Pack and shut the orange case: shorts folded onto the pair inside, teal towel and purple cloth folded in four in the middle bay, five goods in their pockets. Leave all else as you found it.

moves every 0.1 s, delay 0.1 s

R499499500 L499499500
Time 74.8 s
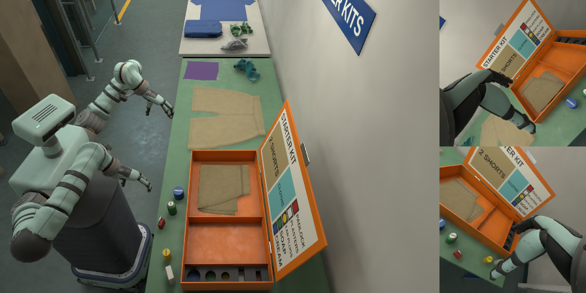C548 R426708393500600500599500487080t513490603i518589604m503590605e378675326 L440686464500600500401500513081t513510603i518411604m503411605e399677530

R499501500 L499500500
R500506500e502506500 L500505500e500504500
R500511500e504513499 L500512500e500509500
R500517499e506519499 L501518499e502515500
R501521499500500501500e506521498 L501521499500500501500e503518501
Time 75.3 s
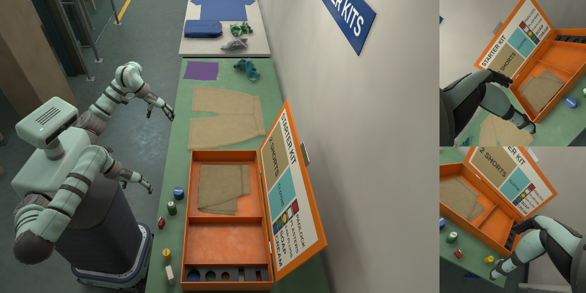C548 R427713393500600500599500487080t513490603i518589604m503590605e379678325 L440690464500600500401500512081t513510603i518411604m503411605e398679531

R500525500e508523498 L500524500e504521502
R499522500e508523498 L499522500e504521502
R499518500e507522498 L499518500e505520500
R499518500e508522499 L498517500e506521499
R499518500e508523499 L498519500e506522500
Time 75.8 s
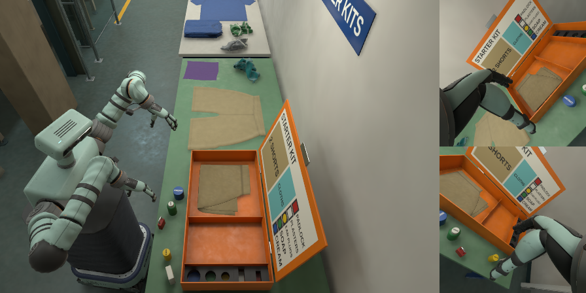C548 R427725393499600500599501487080t513490603i518589604m503590605e383690324 L442702464499600500401499512081t513510603i518411604m503411605e400690532

R499519500e509524498 L500520500e507522499
R499518500e508523499 L500518500e507521499
R499516500e508522499 L499516500e507521498
R498518500e509524499 L498517500e507522498
R499519500e509524499 L498518500e507523498
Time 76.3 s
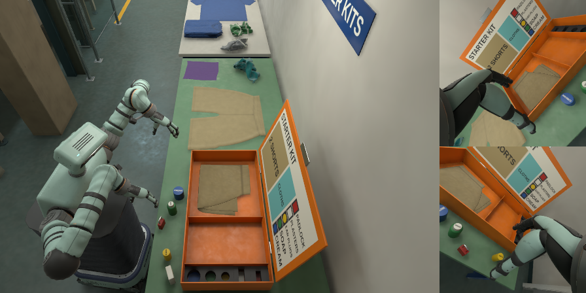C548 R428737393499600500599501487080t513490603i518589604m503590605e387703323 L442715464499600500401499512081t513510603i518411604m503411605e403702532

R499519500e510525499 L498519500e508524498
R498518500e510525499 L498518500e508523498
R498518500e509524499 L498517500e507522498
R498517500e509524499 L498516500e507522498
R501521500500500501500e512527499 L497517500e507523498
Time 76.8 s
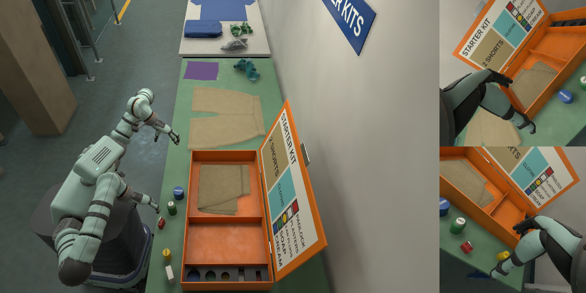C548 R428749393499600500599501487080t513490603i518589604m503590605e391716323 L442726464499600500401499512081t513510603i518411604m503411605e406715532

R507528499500500503500e516531499 L497516500e507523498
R509529498501500504500e517532498 L497513500e507522496
R508521499501500503500e513527499 L496507500500500499500e508519495
R503510499e508515500 L495501500e506511496
L495497501
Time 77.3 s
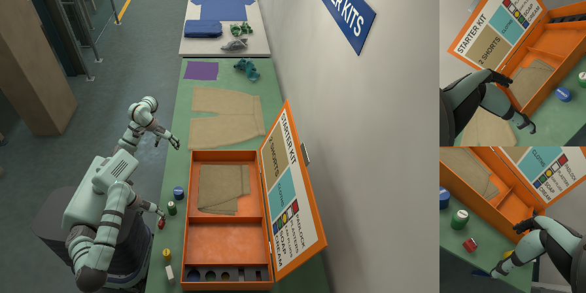C548 R432762392494600501599506487080t513490603i518589604m503590605e398731322 L441734464500600500401500512081t513510603i518411604m503411605e409727531

hold
L498500500
R501501500
hold
B500502500
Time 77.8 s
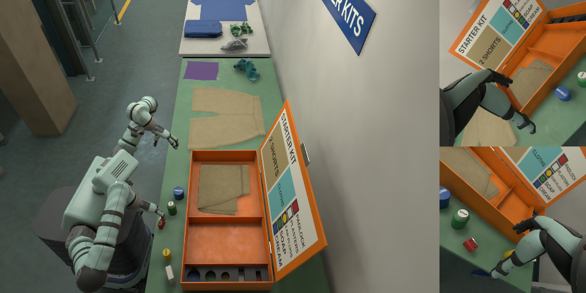C548 R431762392494600501599506487080t513490603i518589604m503590605e399732322 L440733464500600500401500512081t513510603i518411604m503411605e409727531

B500506499
B500513497
B499520495
B499526494
B499532494
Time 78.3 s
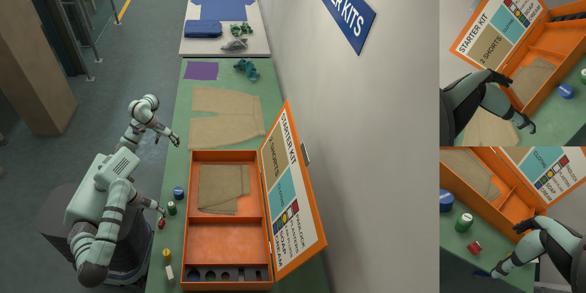C548 R431762397494600501599506486080t513490603i518589604m503590605e398732327 L441733469500600500401500514081t513510603i518411604m503411605e411727535

B499538493
B499543491
B499548490
B498553489
B498557488
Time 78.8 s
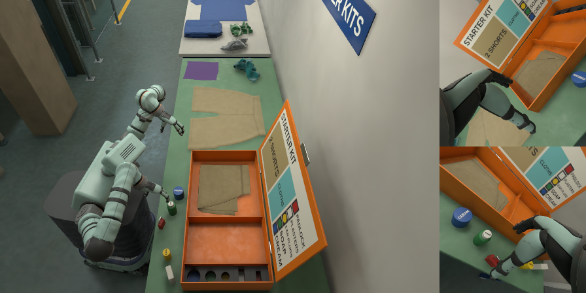C548 R433762417494600502598506483080t513490603i518589604m503590605e398732347 L445733489500600500401500517081t513510603i518411604m503411605e416727554

B499560487
B499564487
B498567486
B498569486
B498570486
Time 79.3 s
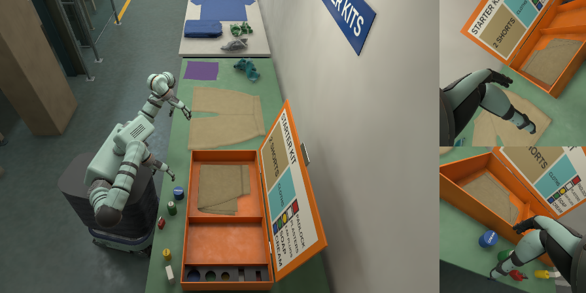C548 R436762447494600502597506478080t513490603i518589604m503590605e397732377 L452733518500600500402500522081t513510603i518411604m503411605e426727584

B498571485
B498571485
B498570485
B499569485
B499568486
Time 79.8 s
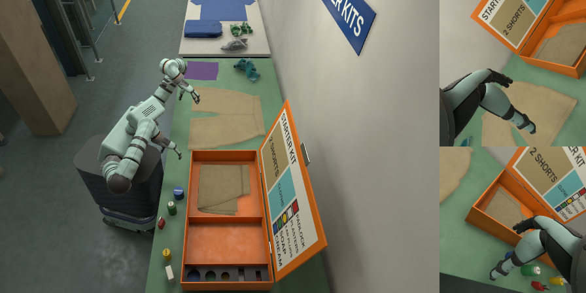C548 R441762480494600502596506472080t513490603i518589604m503590605e398732413 L461733550500600500404500528081t513510603i518411604m503411605e439727617

B498567486
B498564487
B499560487
B499556488
B498552489
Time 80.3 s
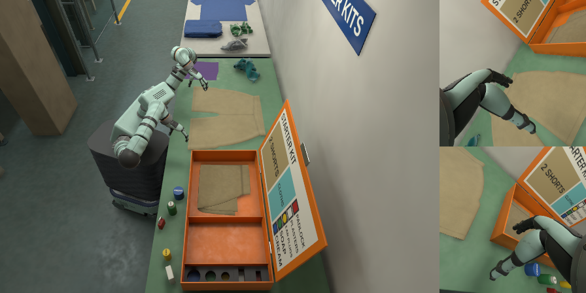C548 R448762510494600502594506467080t513490603i518589604m503590605e401732445 L471733579500600500405500533081t513510603i518411604m503411605e453727647

B498548490
B499543491
B499537493
B499531494
B499526494
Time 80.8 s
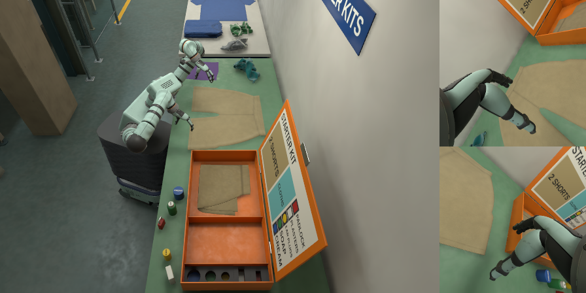C548 R453762530494600502593506464080t513490603i518589604m503590605e405732467 L479733598500600500407500536081t513510603i518411604m503411605e464727667

B499519496
B500513497
B500506499
hold
hold
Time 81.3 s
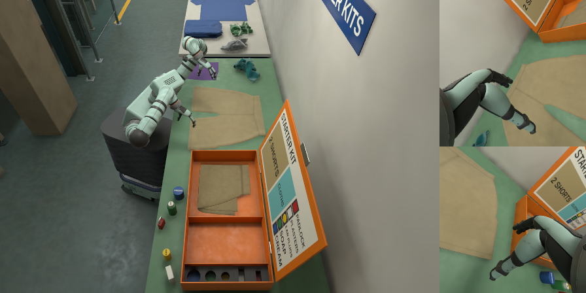C548 R455762536494600502593506463080t513490603i518589604m503590605e406732476 L482733604500600500407500537081t513510603i518411604m503411605e468727675

hold
hold
L501499501m500501500
R503499499500498500500t500506501i500494501m500494500 L511501497500499500500t500494501i500506501m500506500e511506494
R506500497500497499500t500511501i500489501m500488500 L521504493t500489501i500511501m500512500e516510490
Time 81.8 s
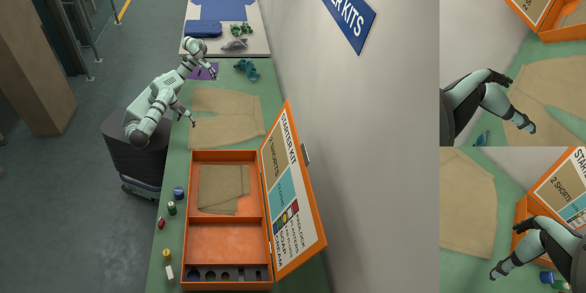C548 R455762535495600502593506463080t513490603i518589604m503590605e406732476 L482733603500600500407500537081t513510603i518411604m503411605e468727675

R507501496500497499500t500508501i500491501m500488500 L528506491500498500500t500492501i500509501m500511500e516510489
R508501496499496499500t500505500m500495500 L530507490t500495500m500505500
R508501496499495499500t500501500i500501500 L530508490500498499500
R507502496500495498500t500512501i500493501m500497500 L531510489500497499500t500488501i500507501m500503500
R507503496500495498500t500502500i500499500m500498500 L533511488500497500500t500498500i500501500m500502500
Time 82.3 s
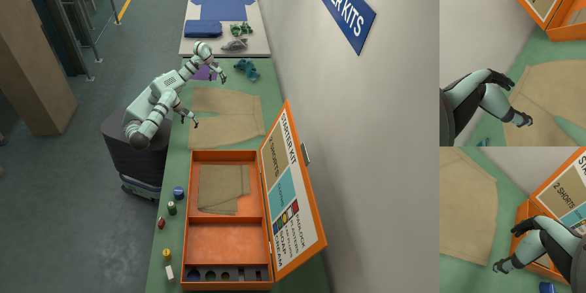C548 R460764533496600501596504471067t513499605i518579606m503579605e406734474 L499738598500600500406500533067t513500604i518421606m503421605e476732670

R508504496500495499500t500509500i500495500m500497500 L534513487500498500500t500490500i500505500m500504500
R508505496500495499500t501522497i500487499m500492499 L534514485500498499500t501478497i500513499m500508499
R507506497499495498500t500500499i500501500m500499500 L533515484499497499500t500503499i500499499m500499500
R505506497499494498500t500492500m500502500 L533517484499497499500m500498500
R503506498500494499500 L532518484500497499500
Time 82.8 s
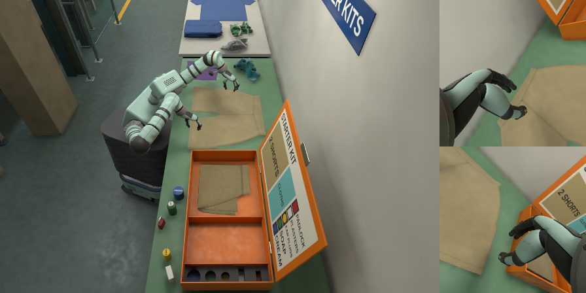C548 R465767531499600500598501481045t513514604i518571606m503573605e407738472 L519746590499600500404499528046t513487604i518430606m504426605e484738661

R502508498500495499500i500503499 L531519482500497499500t500507500
R501508498500495499500 L531520480500497499500i500499500m500499500
R500509498500496499500 L531522478499497499500
R500511498500497499500 L531523475499497499500
R500512499500496500500 L530525474500497499500
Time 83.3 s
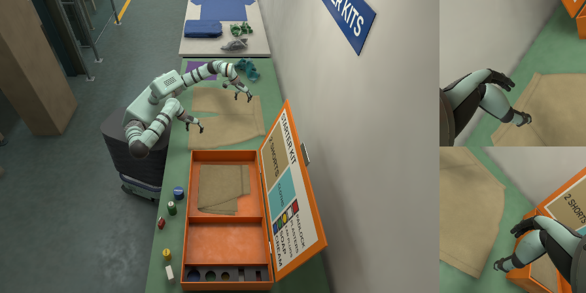C548 R466773530500600500599500490062t513502605i518576605m503577605e405743469 L537758579499600500403499522062t513498604i518423605m503423605e491745650

R500513499500496500500 L529527473500497499500
R499515499500497500500 L527527474499497499500
R499516499500497500500 L524528476499497499500
R499516500500497500500 L520528479499497499500
R499516500500497500500 L517528482499497499500
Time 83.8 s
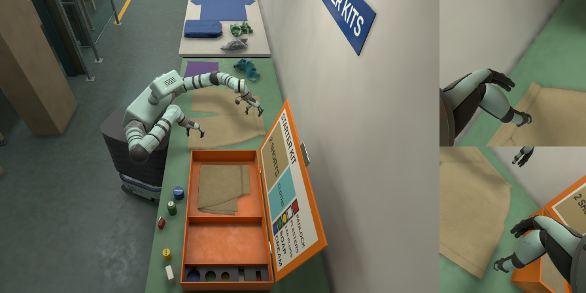C548 R466782529500600500600500497062t513502605i518577605m503577605e405747466 L553774565499600500401499517062t513498604i518423605m503423605e495754632

R500516500500497500500 L513528486500498498500
R500517500500497500500 L509527490500498499500
R499519501 L505527494
R499520501 L503527495
R499521501 L502527498
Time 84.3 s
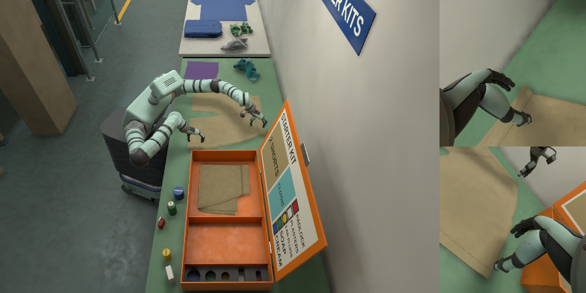C548 R466793528500600500600500501062t513502605i518577605m503577605e405752464 L560791558499600500401499513062t513498604i518423605m503423605e496762623

R499520501 L500526499
R499512501 L499515500
hold
hold
hold
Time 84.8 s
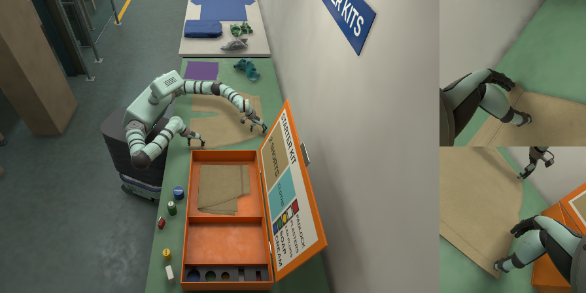C548 R466800529500600500600500501062t513502605i518577605m503577605e406756463 L561800558500600500401500513062t513498604i518423605m503423605e497768624

hold
hold
L498498501
R499497501 L497497502
L498497502
hold
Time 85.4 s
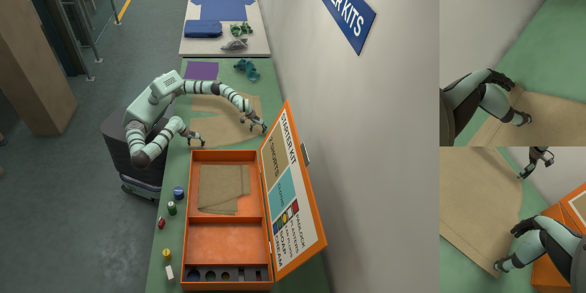C548 R466800529500600500600500501062t513502605i518577605m503577605e406756463 L560800558500600500401500513062t513498604i518423605m503423605e497768624

hold
R500499501
R501502501 L498502502
R501506501 L498506502
R500508501 L499508502
R499508501 L499506501
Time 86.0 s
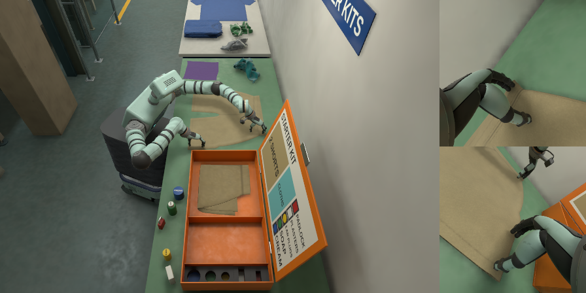C548 R467802529500600500600500501062t513502605i518577605m503577605e406756463 L560802558500600500401500513062t513498604i518423605m503423605e497768624

R499505501 L499501501
R499502501
R499501501 L498499501
R499501501 L499501501
R499501501 L499501501
